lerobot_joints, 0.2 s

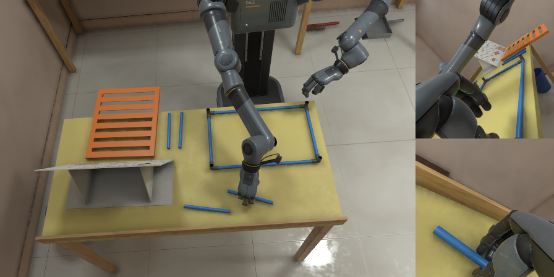R joints 73 11 -62 21 42 -53 58, 810 -156 796, 0 2 -100, 92 -38 -1, 19, tips 16 26 124, 25 62 125, 6 61 125, -13 40 67. L joints -8 82 -5 140 108 -31 -37, 422 146 882, 17 -39 -91, -37 83 -43, 35, tips 17 -21 123, 26 -72 124, 6 -72 125, -13 -40 67. Torso joints 568. Base. Camera 1275 -282 2051, -51 -1 -86, 9 99 -6
{"right_j1.pos": 73.0, "right_j2.pos": 11.3, "right_j3.pos": -61.7, "right_j4.pos": 21.0, "right_j5.pos": 42.2, "right_j6.pos": -53.2, "right_j7.pos": 57.6, "right_grip.pos": 20, "right_thumb_x.pos": 16.1, "right_thumb_y.pos": 26.1, "right_thumb_z.pos": 124.2, "right_index_x.pos": 24.8, "right_index_y.pos": 61.9, "right_index_z.pos": 124.9, "right_middle_x.pos": 5.6, "right_middle_y.pos": 61.4, "right_middle_z.pos": 124.6, "right_ring_x.pos": -13.1, "right_ring_y.pos": 40.0, "right_ring_z.pos": 66.8, "left_j1.pos": -7.8, "left_j2.pos": 81.9, "left_j3.pos": -5.1, "left_j4.pos": 139.8, "left_j5.pos": 107.6, "left_j6.pos": -31.3, "left_j7.pos": -37.2, "left_grip.pos": 36, "left_thumb_x.pos": 17.1, "left_thumb_y.pos": -21.0, "left_thumb_z.pos": 123.2, "left_index_x.pos": 25.8, "left_index_y.pos": -72.2, "left_index_z.pos": 124.5, "left_middle_x.pos": 5.6, "left_middle_y.pos": -72.2, "left_middle_z.pos": 124.7, "left_ring_x.pos": -13.1, "left_ring_y.pos": -40.3, "left_ring_z.pos": 66.7, "t1.pos": 567.7, "forward.pos": 0.0, "left.pos": 0.0, "turn_left.pos": 0.0}

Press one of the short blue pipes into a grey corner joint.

{"right_j1.pos": 74.9, "right_j2.pos": 10.9, "right_j3.pos": -75.1, "right_j4.pos": 18.5, "right_j5.pos": 54.6, "right_j6.pos": -50.2, "right_j7.pos": 58.8, "right_grip.pos": 0, "right_thumb_x.pos": 17.1, "right_thumb_y.pos": 34.1, "right_thumb_z.pos": 124.2, "right_index_x.pos": 23.8, "right_index_y.pos": 55.9, "right_index_z.pos": 124.9, "right_middle_x.pos": 5.6, "right_middle_y.pos": 56.4, "right_middle_z.pos": 124.6, "right_ring_x.pos": -13.1, "right_ring_y.pos": 39.9, "right_ring_z.pos": 67.1, "left_j1.pos": -6.7, "left_j2.pos": 81.7, "left_j3.pos": -6.1, "left_j4.pos": 139.5, "left_j5.pos": 107.3, "left_j6.pos": -31.5, "left_j7.pos": -36.8, "left_grip.pos": 36, "left_thumb_x.pos": 17.2, "left_thumb_y.pos": -21.1, "left_thumb_z.pos": 123.2, "left_index_x.pos": 26.3, "left_index_y.pos": -72.1, "left_index_z.pos": 124.5, "left_middle_x.pos": 5.6, "left_middle_y.pos": -72.1, "left_middle_z.pos": 124.7, "left_ring_x.pos": -13.2, "left_ring_y.pos": -40.6, "left_ring_z.pos": 66.2, "t1.pos": 567.2, "forward.pos": 0.0, "left.pos": 0.0, "turn_left.pos": 0.0}
